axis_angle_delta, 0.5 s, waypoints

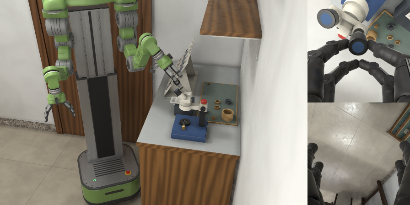R 372 -269 125, 0 0 -100, 0 100 0, 126, tips 18 -74 147, 18 74 147, -18 74 147, -18 -74 147. L 505 367 316, 32 56 -77, -94 10 -32, 24, tips 18 19 147, 18 -21 146, -18 -5 142, -18 6 143. Base. Camera 1938 -199 1155, -81 24 -54, 29 96 -1

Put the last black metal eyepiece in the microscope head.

right position: 0.0 0.0 0.0; index: 0.0 0.0 0.0; middle: 0.0 0.0 0.0
left position: 0.2 0.3 -0.8; rotation: -0.65 0.37 0.67 0.6; gripper: 0.9; thumb: 0.0 -1.8 -0.7; index: 0.0 2.6 -1.1; middle: 0.0 1.0 -0.5; ring: 0.0 -1.1 -0.5
base: 0.0 0.0 0.0
